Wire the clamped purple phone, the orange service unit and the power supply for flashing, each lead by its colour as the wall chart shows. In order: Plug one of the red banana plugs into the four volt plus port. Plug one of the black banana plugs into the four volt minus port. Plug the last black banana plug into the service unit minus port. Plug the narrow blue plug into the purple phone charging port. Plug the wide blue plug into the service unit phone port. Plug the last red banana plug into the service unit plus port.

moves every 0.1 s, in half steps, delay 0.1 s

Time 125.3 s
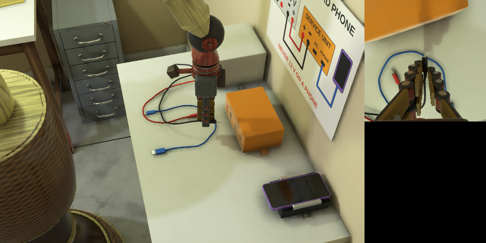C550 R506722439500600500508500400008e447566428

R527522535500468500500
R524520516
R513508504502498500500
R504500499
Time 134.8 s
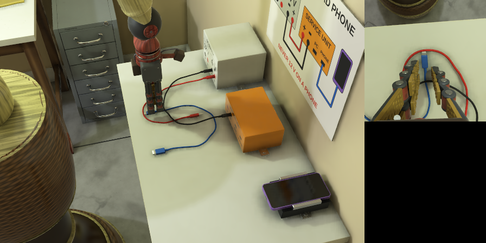C550 R469730458500600500480500598021e434563442

R500524498
hold
R497504496
hold
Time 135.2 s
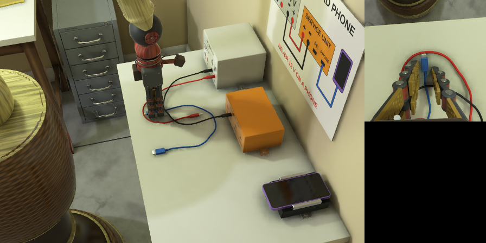C550 R469733458500600500480500598021e436566443

hold
R498500498500500500490
R498500498500500500490
R498500498500500500490
hold
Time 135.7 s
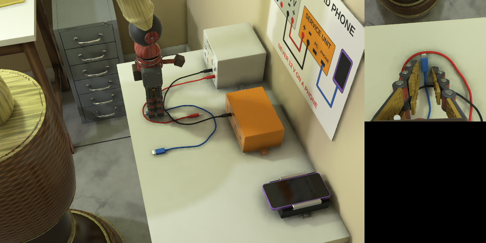C550 R469733459500600500480500598021e436566443

hold
R499500496500500500480
R499500496
hold
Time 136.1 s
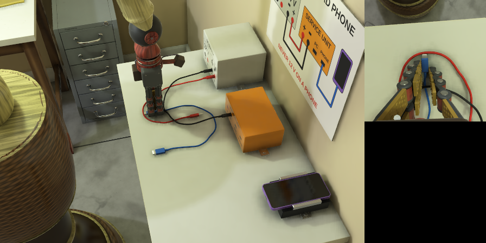C550 R469734459500600500480500598012e436566443

hold
hold
hold
hold
